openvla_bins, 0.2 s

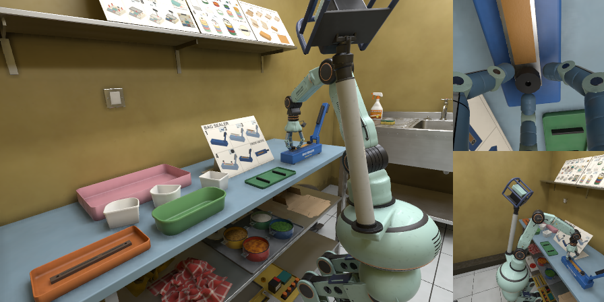R 384 -26 1344, 6 97 25, 4 25 -97, 35, tips 0 -25 146, 22 13 146, -22 13 146. Base. Camera 435, -7 -96 -25

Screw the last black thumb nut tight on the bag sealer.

128 128 128 128 131 129 48 128 131 128 125 127 128 131 126 128 128 128 128
